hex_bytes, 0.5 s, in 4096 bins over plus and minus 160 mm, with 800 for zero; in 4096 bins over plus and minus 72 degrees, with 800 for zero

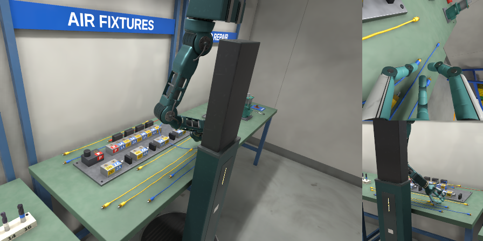R 235 674 1260, 50 56 66, 86 -42 -30, 26, tips 0 -21 153, 19 11 153, -18 11 152. Base. Camera 730, 5 41 91, 99 -12 0

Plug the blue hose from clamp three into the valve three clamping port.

7987CC889800800800D3A800800800800800800800800800800800800
